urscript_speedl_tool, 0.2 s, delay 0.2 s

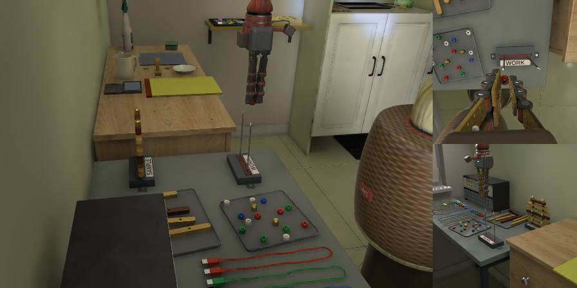R 106 345 943, 1 100 0, -21 0 98, 13. Base. Camera 1384, 1 46 89, 100 -3 0

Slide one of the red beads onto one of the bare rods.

speedl(in_tool([-0.002, -0.005, 0.101, 0.00, 0.00, 0.00]), a=5)
rq_move(255)
set_base([0.000, 0.000, 0.00])
